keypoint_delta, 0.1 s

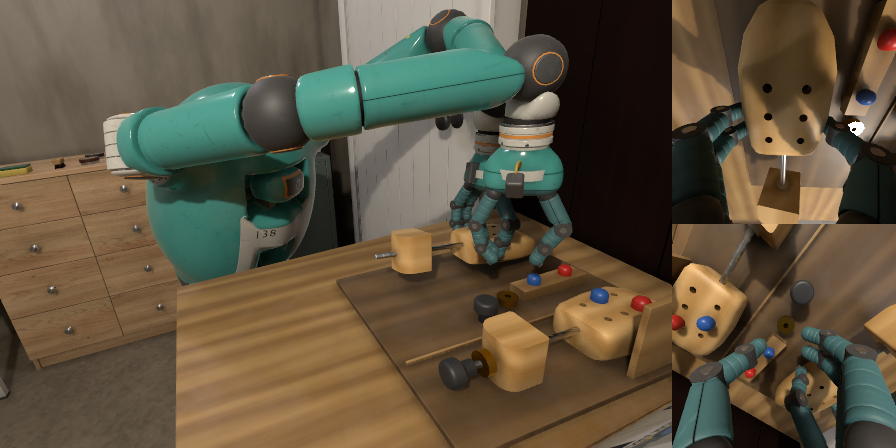R 226 245 465, 1 100 0, -89 0 46, 38, tips 0 -28 145, 12 27 147, -12 27 147. L 223 277 583, -9 100 -3, 32 0 -95, 75, tips 0 47 145, 12 -46 146, -12 -43 147. Base. Camera 1160, -3 37 93, 100 8 0

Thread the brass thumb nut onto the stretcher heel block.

R500500500503500497495500501t500500500i500500500m500500500 L501501504493500512503501484t500455488i500535493m500535492 B500500500
